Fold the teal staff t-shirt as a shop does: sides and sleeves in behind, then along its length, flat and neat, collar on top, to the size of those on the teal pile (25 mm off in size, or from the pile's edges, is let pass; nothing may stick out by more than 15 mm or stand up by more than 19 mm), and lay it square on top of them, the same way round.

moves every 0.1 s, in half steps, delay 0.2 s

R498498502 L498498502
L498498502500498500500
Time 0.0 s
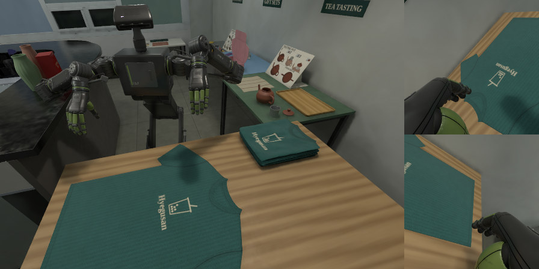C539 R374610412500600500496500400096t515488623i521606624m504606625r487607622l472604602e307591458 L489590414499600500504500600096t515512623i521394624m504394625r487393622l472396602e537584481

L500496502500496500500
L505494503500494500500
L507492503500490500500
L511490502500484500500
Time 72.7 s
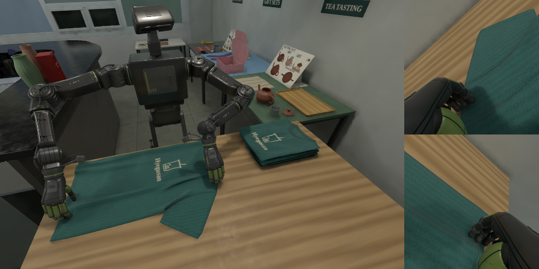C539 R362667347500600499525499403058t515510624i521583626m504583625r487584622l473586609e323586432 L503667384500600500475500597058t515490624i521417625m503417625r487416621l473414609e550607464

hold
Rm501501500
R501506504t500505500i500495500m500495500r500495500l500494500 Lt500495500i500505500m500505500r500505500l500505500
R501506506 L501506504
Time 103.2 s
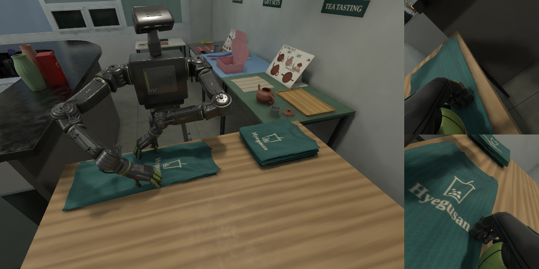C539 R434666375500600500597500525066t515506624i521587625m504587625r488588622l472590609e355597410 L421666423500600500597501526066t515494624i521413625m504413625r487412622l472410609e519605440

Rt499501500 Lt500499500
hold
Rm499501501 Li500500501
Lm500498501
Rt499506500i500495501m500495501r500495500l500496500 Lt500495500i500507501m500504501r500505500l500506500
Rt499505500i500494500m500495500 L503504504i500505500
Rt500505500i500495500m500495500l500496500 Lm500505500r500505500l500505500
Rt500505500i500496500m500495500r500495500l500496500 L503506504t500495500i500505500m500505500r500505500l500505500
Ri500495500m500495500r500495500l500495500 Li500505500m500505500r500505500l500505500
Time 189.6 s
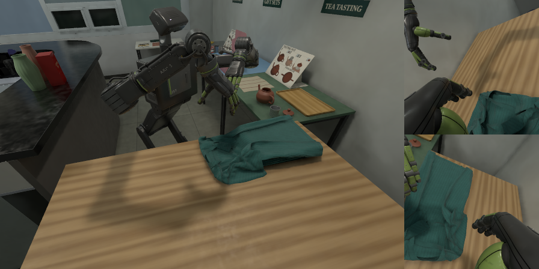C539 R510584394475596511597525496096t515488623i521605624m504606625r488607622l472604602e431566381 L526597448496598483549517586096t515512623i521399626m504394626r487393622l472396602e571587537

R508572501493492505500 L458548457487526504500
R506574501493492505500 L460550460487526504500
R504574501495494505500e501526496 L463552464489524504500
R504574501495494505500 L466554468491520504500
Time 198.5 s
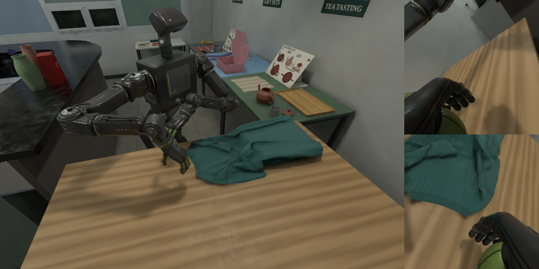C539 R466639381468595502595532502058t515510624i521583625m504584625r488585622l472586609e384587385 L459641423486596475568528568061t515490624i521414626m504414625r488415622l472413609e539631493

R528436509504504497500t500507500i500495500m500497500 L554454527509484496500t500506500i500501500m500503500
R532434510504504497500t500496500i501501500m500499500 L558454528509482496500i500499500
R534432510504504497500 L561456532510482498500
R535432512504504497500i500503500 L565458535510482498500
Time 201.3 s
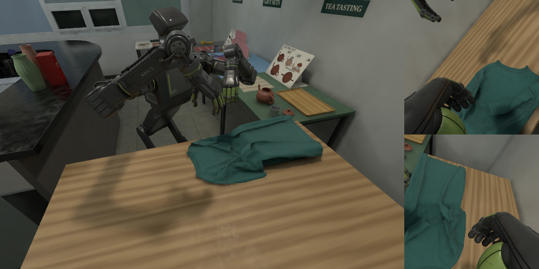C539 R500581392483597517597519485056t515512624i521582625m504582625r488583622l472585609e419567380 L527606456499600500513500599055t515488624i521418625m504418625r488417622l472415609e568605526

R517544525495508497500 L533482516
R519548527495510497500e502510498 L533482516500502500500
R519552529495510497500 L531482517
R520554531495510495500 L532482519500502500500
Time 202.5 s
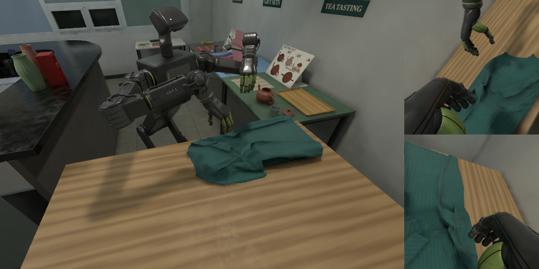C539 R515617412495600507592508461056t515512624i521583625m504582625r488583622l472585609e431578379 L548596465500600500517500599055t515488624i521418625m504418625r488417622l472415609e570598542

R528558544493512495500 L518490511
R525558536495510497500e556526516 L518488511500502498500
R519558529496506499500e546524516 L518488511
R514558522498504498500 L520488511500502500500
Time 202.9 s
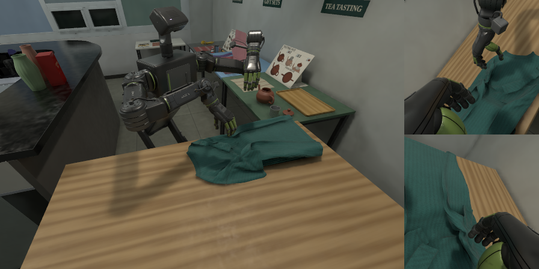C539 R522630422499600502588502452056t515512624i521583625m504582625r488583622l472585609e444583382 L553594468499600500518500598055t515488624i521418625m504418625r488417622l472415609e570597544

R509558515 L521490513
R505552507 L523486512500502500500
R503554504 L523488512502502500500
R503550504 L522488510502502500500
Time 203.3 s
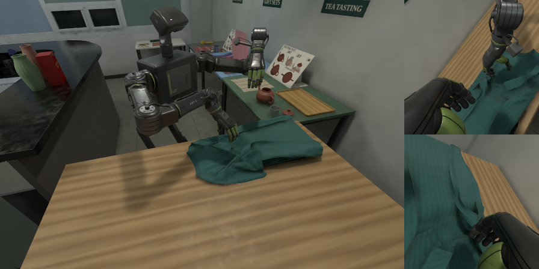C539 R526643426500600500586501449056t515512624i521583625m504582625r488583622l472585609e449590385 L558592471499600500520501598055t515488624i521418625m504418625r488417622l472415609e570597546

R501542504e505520505 L518490509500502498500e500488514
R498524500 L509494506
hold
hold
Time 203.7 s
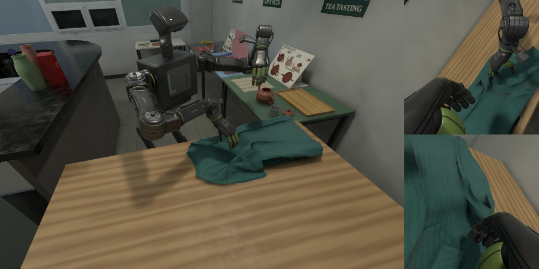C539 R526654427499600500586501450056t515512624i521583625m504582625r488583622l472585609e450595386 L564590473500600500521500598055t515488624i521418625m504418625r488417622l472415609e570594548

hold
hold
hold
R496498499 L495496497
hold
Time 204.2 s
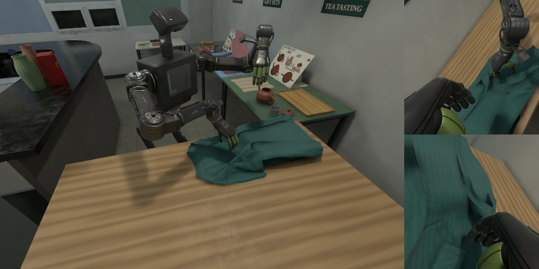C539 R526654427500600501586501450056t515512624i521583625m504582625r488583622l472585609e450595386 L564590473500600500521500598055t515488624i521418625m504418625r488417622l472415609e570595548

R496498499
hold
hold
R498504500
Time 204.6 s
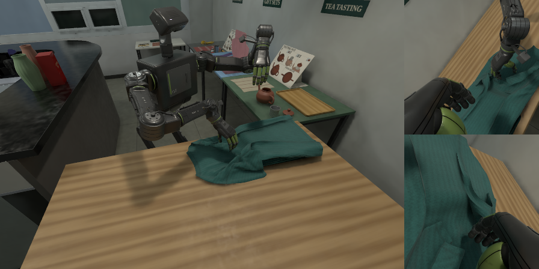C539 R526654427500600501586501450056t515512624i521583625m504582625r488583622l472585609e450595385 L563590472500600500521500598055t515488624i521418625m504418625r488417622l472415609e570594547

R500512500
R500524502
R500530502
R500534502
R500534502
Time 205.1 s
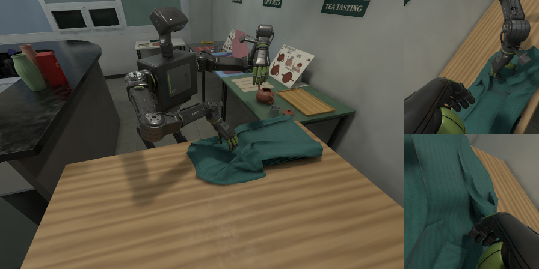C539 R527658427500600501586501450056t515512624i521583625m504582625r488583622l472585609e450598386 L563590472500600500521500598055t515488624i521418625m504418625r488417622l472415609e570594547

R500526502
R498516502
hold
hold
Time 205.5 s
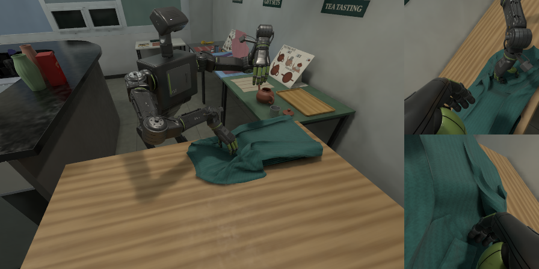C539 R527665427500600501586501450056t515512624i521583625m504582625r488583622l472585609e451602387 L563590472500600500521500598055t515488624i521418625m504418625r488417622l472415609e570594547

hold
R496500501t500505500i500495500m500495500r500495500l500495500
R494500501l500494500
R492500503t500505500i500495500m500495500r500495500l500495500
R492498503t500504500i500495500m500495500r500495500l500494500
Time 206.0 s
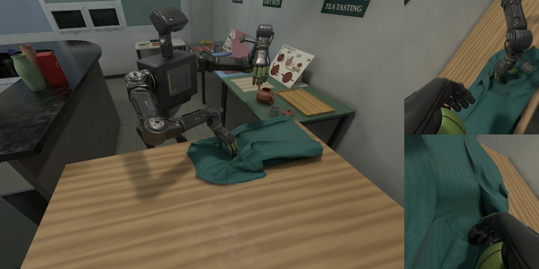C539 R527666428500600501586501450051t515513624i521580625m504579625r488580622l472582609e450602387 L563590472500600500521500598055t515488624i521418625m504418625r488417622l472415609e570594547

R492498501t500504500i500495500m500495500r500495500l500494500
R492500501t500504500i500495500m500495500r500495500l501494500
R492500503t500504500i500495500m500495500r500494500l501494500
R492498503t500504500i500495500m500495500r500494500l500495500
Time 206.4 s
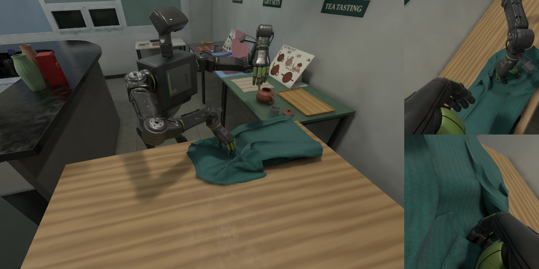C539 R526665428500600501586501449040t515518624i521574625m504573625r488574622l472574609e450603387 L563590472500600500521500598055t515488624i521418625m504418625r488417622l472415609e570594547

R492498503t500504500i500495500m500495500r500494500l500495500
R492500503t500504500i500495500m500495500r500494500l500495500e504494501
R492500503t500504500i500495500m500495500r500494500l500495500e504494501
R492498503t500504500i500495500m500495500r500494500l500495500
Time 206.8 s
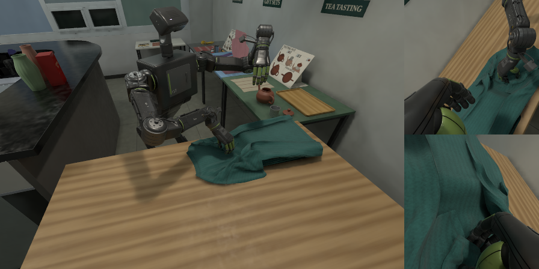C539 R525665429500600501586501449029t515523624i521568625m504567625r488567622l472568609e450602387 L563590472500600500521500598055t515488624i521418625m504418625r488417622l472415609e570594547

R492500503t500505500i500494500m500495500r500494500l500495500
R492500503t500505500i500494500m500495500r500494500l500495500
R492500503t500505500i500494500m500495500r500494500l500495500
R492500503498500500500t500505500i500494500m500495500r500494500l500495500
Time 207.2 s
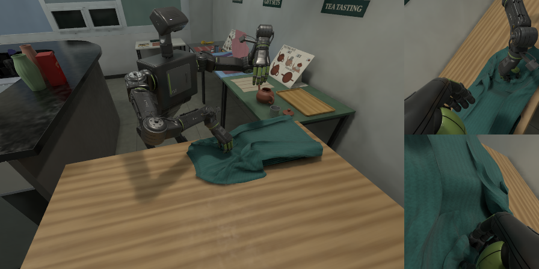C539 R523666430500600501586501450018t515528624i521561626m504561625r488559622l472561609e450602387 L563590472500600500521500598055t515488624i521418625m504418625r488417622l472415609e570594547

R492500501t500505500i500494500m500495500r500494500l500495500
R492500503t500505500i500493500m500494500r500494499l500495500
R492500503t500506500i500492499m500494500r500495499l500495500
R492500503t500506500i500492498m500493499l500495500
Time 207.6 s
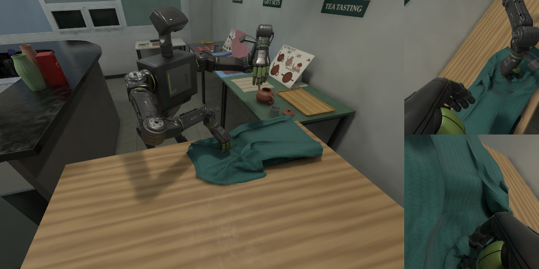C539 R522665430500600500586500450007t516533625i521555626m504555626r488551622l472555609e450602387 L563590472500600500521500598055t515488624i521418625m504418625r488417622l472415609e570594547

Rt500504499i500495498m500497498r500498500
Rt501518495i499488496m500493497
Rt503530488i498482493m501490495
Rt505539482i497478490m501488494
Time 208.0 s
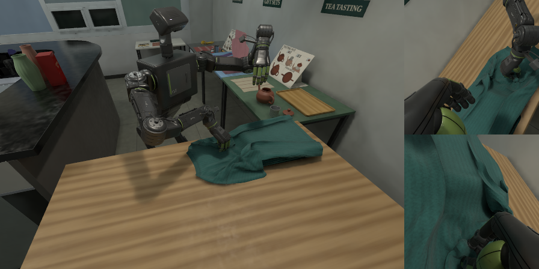C539 R522665431500600500586500449004t515533626i521552626m504552626r488547621l472549609e450602387 L563590472500600500521500598055t515488624i521418625m504418625r488417622l472415609e570594547

hold
hold
Rm502487494
Rt504538482
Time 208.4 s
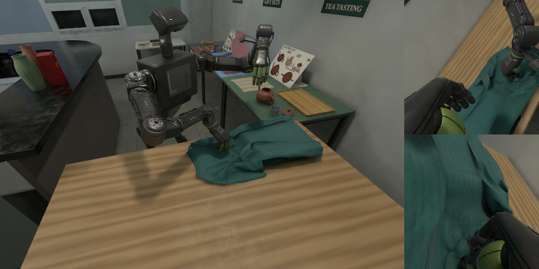C539 R522665431499600500586500449001t515535625i522551626m502551626r488547621l472549609e450602387 L563590472500600500521500598055t515488624i521418625m504418625r488417622l472415609e570594547

R496492499i496477489
R496482499
R498474498500502498500
R497468496
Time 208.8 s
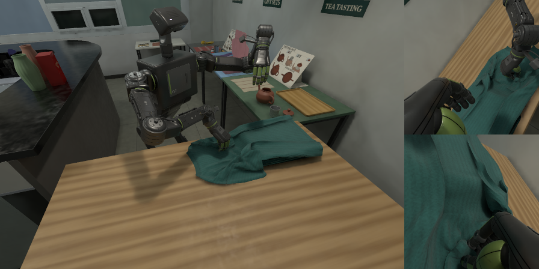C539 R521664431499600500586501450001t515535625i522551626m501550626r488547621l472549609e449601386 L563590472500600500521500598055t515488624i521418625m504418625r488417622l472415609e570594547

R495466495500502500500
R495466493500504500500
R494468491500504500500
R494470487500504500500
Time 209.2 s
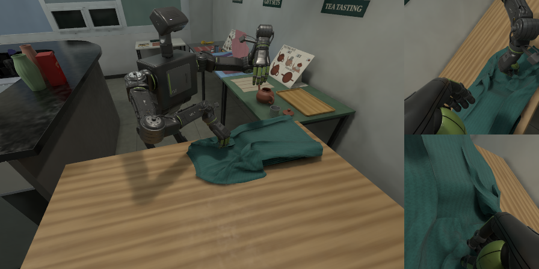C539 R521657430500600500585500447001t515535625i522551626m501550626r488547621l472549609e449598385 L563590472500600500521500598055t515488624i521418625m504418625r488417622l472415609e570594547

R495474485e490478492
R494482487500502500500
R494488491
R497494496
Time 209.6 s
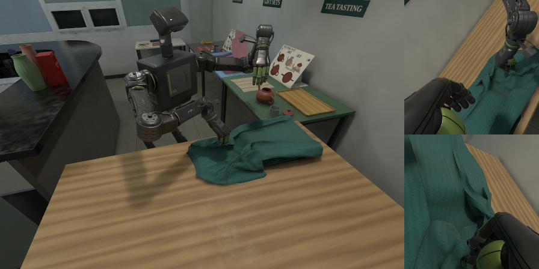C539 R520652427500600500584500446001t515535625i522551626m501550626r488547621l472549609e447594384 L563590472500600500521500598055t515488624i521418625m504418625r488417622l472415609e570595547

hold
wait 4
R498500500
hold
hold
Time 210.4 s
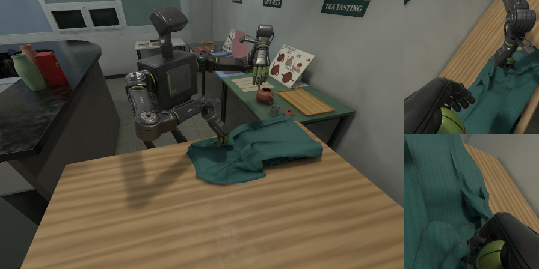C539 R520652426500600500584500445001t515535625i522551626m501550626r488547621l472549609e447594384 L563590472500600500521500598055t515488624i521418625m504418625r488417622l472415609e570595547

R496498501
hold
R497498496500502500500
R496498487500504500500
R496498476500504500500
R495498470500506500500
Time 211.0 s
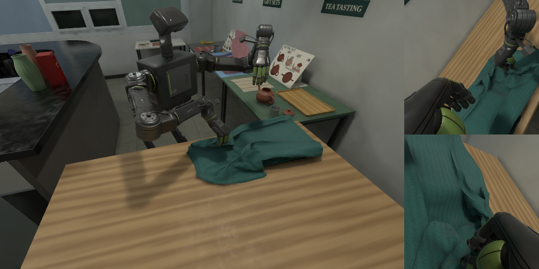C539 R520652426500600500583500445001t515535625i522551626m501550626r488547621l472549609e446594384 L563590472500600500521500598055t515488624i521418625m504418625r488417622l472415609e570595547

R494498467500506498500
R496498466500506498500
R496500464500506500500
R498504464500508500500
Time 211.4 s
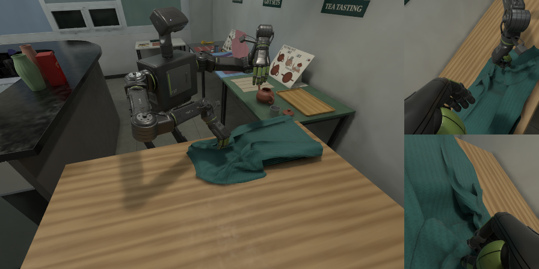C539 R520652419500600500581500441001t515535625i522551626m501550626r488547621l472549609e442594382 L563590472500600500521500598055t515488624i521418625m504418625r488417622l472415609e570595547

R498512466500508500500
R498520468500506500500
R499524470500506500500
R497522474e494502499
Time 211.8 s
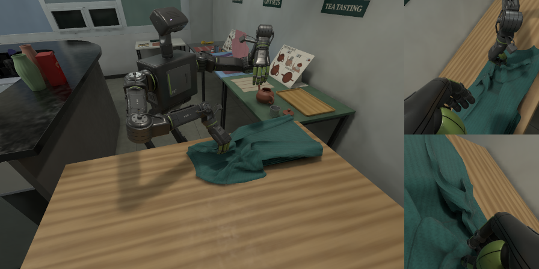C539 R520654411500600500578500437000t515535625i522552626m502549626r488547621l472549609e438595381 L563590472500600500521500598055t515488624i521418625m504418625r488417622l472415609e570595547

R498520478500504498500e494504499
R499518482 L496498501
R498514488
R497506496
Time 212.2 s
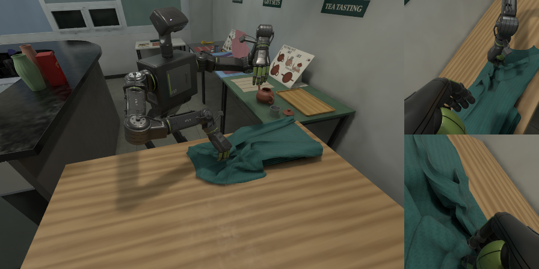C539 R520659406500600500575500434000t515535625i522551626m502549626r488547621l472549609e437597381 L563590472500600500521500598055t515488624i521418625m504418625r488417622l472415609e570595547

hold
R498498500
hold
hold
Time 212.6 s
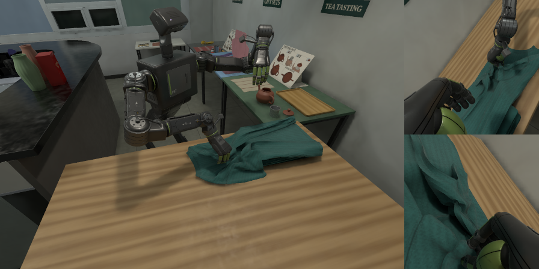C539 R520661405500600500575500434000t515535625i522552626m502549626r488547621l472549609e436598381 L563590472500600500521500598055t515488624i521418625m504418625r488417622l472415609e570595547

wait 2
R498506500
R498514500
R498518500
R498516500
R498510500
hold
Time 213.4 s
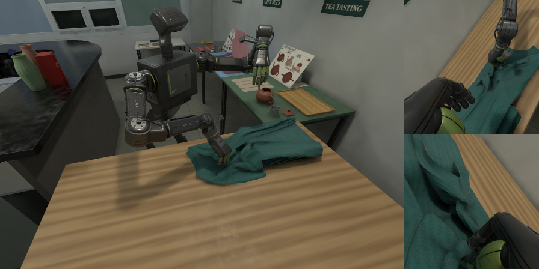C539 R520664405500600500575500434000t515535625i522552626m502549626r488547621l472549609e436600381 L563590472500600500521500598055t515488624i521418625m504418625r488417622l472415609e570595547

hold
hold
R498500500497500496500i496478489
R498502500493500493500t503526489i498489495m503498497r499508502l498507502
R498502500492500491500t500499498i499510500m501515500r497524503l497523503
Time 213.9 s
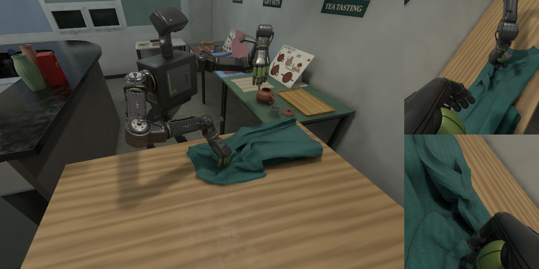C539 R520665405501600500575499434000t515535625i522552626m502549626r488547621l472549609e436600381 L563590472500600500521500598055t515488624i521418625m504418625r488417622l472415609e570595547

R500500498492500491500t499476500i500526500m501533501r498534501l500531501
R499500496492502491500t499469500i499527499m501528500r501524499l502528498
R502498498492500491500t500470499i498520498m501515498r503510498l503515497
R500500498492500491500t500477498i499510499m501507498r502507498l502507498
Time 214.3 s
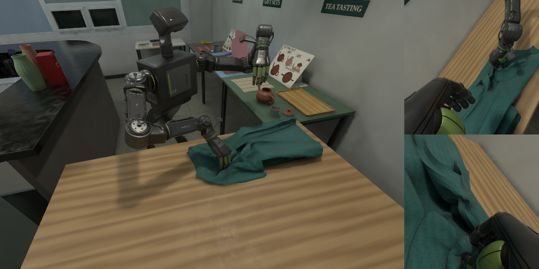C539 R521665404507600494575491434029t515527625i522569627m503573627r485574624l470575612e436602382 L563590472500600500521500598055t515488624i521418625m504418625r488417622l472415609e570595547

R498502498493500493500t500483498l501503499
R498502498493500493500
R500502498493500493500t499494500i500499500m500499500r500498500l500497500
R499504496495500493500t500508501i500495500m500497500r500494500l500493500e500504502
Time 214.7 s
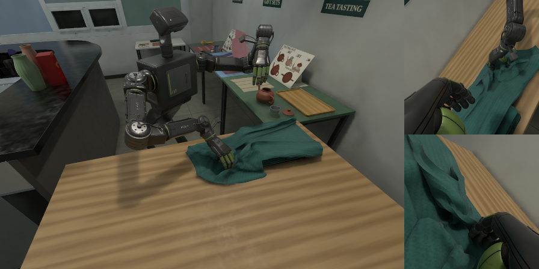C539 R522664403513598488574483435065t516504623i521584626m504584625r488584621l473586609e435603382 L563590472500600500521500598055t515488624i521418625m504418625r488417622l472415609e570595547

R501504494495500493500t500519501i500491500m500495500
R503504491493500493500t501526499i500489499m500494499
R506502489490500492500t500518499m500494499r500495500l500496500
R508498486492500491500i500494499m500493500r500492500l500493500
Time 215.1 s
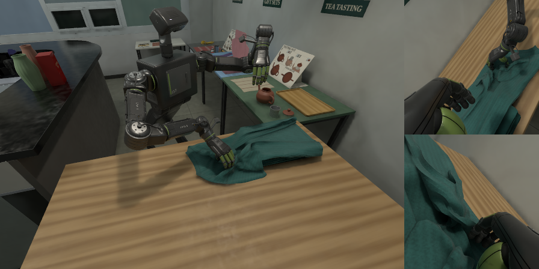C539 R523664402518597485573477436051t516513624i521578626m504580625r488579621l473580609e435604382 L563590473500600500521500598055t515488624i521418625m504418625r488417622l472415609e570595547

R508496486493500493500t499501500i500496500m500494500r500490500l500491500
R508494486495500493500t499498500m500495500r500492500l500493500
R508494488495500493500m500496500r500494500l500494500
R510494486t500498501
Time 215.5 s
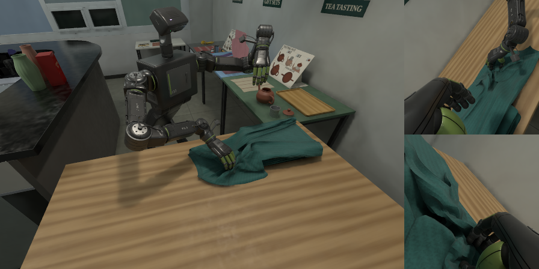C539 R525664399523595479572469437030t516525623i521569625m504572625r488570621l472572609e435605382 L563590472500600500521500598055t515488624i521418625m504418625r488417622l472415609e570595547

R511496484t500498501r500498500
R513494483500500498500r500498500l500498500
R513494483e506490499
R511494482
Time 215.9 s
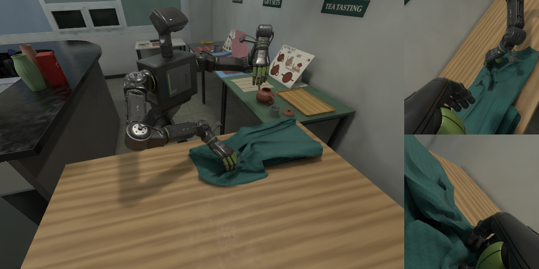C539 R528663396525594478571467438032t515522624i521569625m504569625r488565621l472567609e435605382 L563590472500600500521500598055t515488624i521418625m504418625r488417622l472415609e570595547

R511494482l500499500
R511492482t500499500
R513490479
R514488477
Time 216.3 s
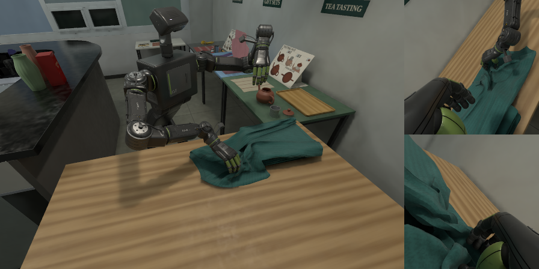C539 R531662392525594478571466438032t515522624i521569625m504569625r488564621l472566609e436603382 L563590472500600500521500598055t515488624i521418625m504418625r488417622l472415609e570594547

R516488477
R516490477
R514490477
R507492484
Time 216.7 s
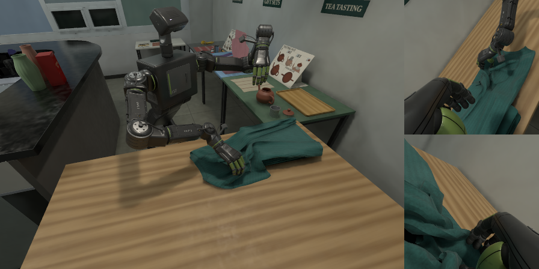C539 R535660387525594478571466438033t515521624i521569625m504569625r488564621l472565609e437602382 L563590472500600500521500598055t515488624i521418625m504418625r488417622l472415609e570594547

hold
hold
hold
hold
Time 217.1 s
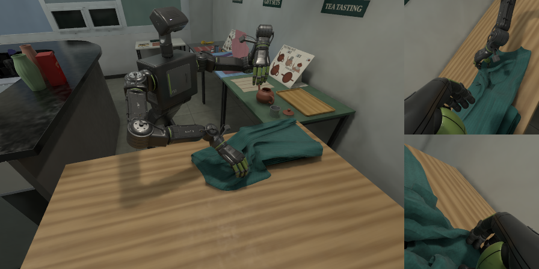C539 R537659384526594478571466438033t515521624i521569625m504569625r488564621l472565609e437601382 L563590472500600500521500598055t515488624i521418625m504418625r488417622l472415609e570594547

hold
hold
R498478500500500502500e506478497
R498458500503498504500
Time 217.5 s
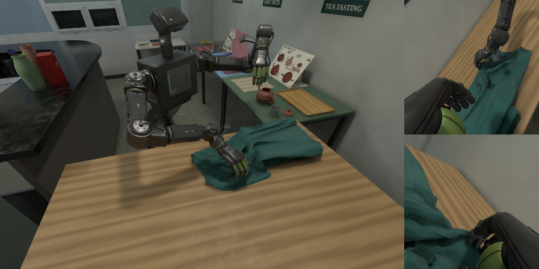C539 R536659384526594478571466438033t515521624i521569625m504569625r488564621l472565609e437601382 L563590472500600500521500598055t515488624i521418625m504418625r488417622l472415609e570594547

R496446503505496505500t500497501i500508501m500507501r500512500l500512500
R494442503505496505500t500489501i500516501m500516501r500518500l500518500
R494438501507494507500t500489500r500515500l500516500
R490436502508492509500r500511500l501508500
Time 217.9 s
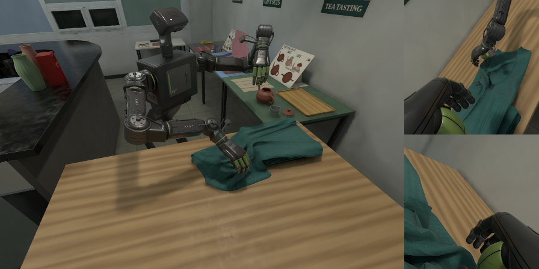C539 R536649385523595481573470439045t515517625i521577626m504576625r488574622l472576610e436594381 L563590472500600500521500598055t515488624i521418625m504418625r488417622l472415609e570595547

R482434501510490508500l501504500e478450492
R476432500512486510500l500503500
R467430500514484512500
R462430501514482512500
